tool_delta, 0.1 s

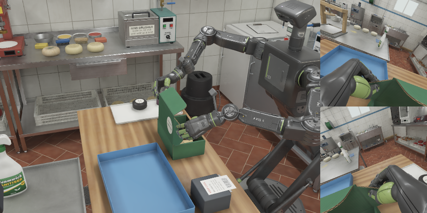R 0 728 1383, -20 57 -80, -97 -2 24, 0, tips 15 40 125, 21 53 125, 4 55 125, -12 57 122, -28 56 110. L 85 730 1102, -58 57 58, 70 0 71, 0, tips 15 -38 124, 21 -50 125, 4 -53 125, -13 -55 121, -27 -49 110. Base. Camera 1786, 0 50 87, 100 -1 0

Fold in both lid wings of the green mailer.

R500494500485501511500t501519493i500494498m499496498r500497499l502498499 L497507502515500490500t502481492i499507497m500503499r500501500l500500500 B500500500
